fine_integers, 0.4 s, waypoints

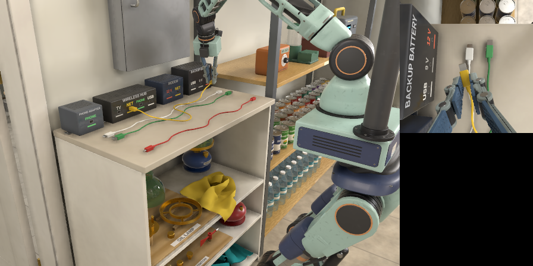R 630 -213 930, 11 -33 -94, -96 -28 -1, 14. Base. Camera -238 1017 1315, 55 -74 -39, -80 -60 0
63024,-21336,92952,23284,-17406,4241,1375,0,0,0

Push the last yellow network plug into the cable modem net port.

61606,-16443,93927,27744,-10863,4874,0,17,0,-2
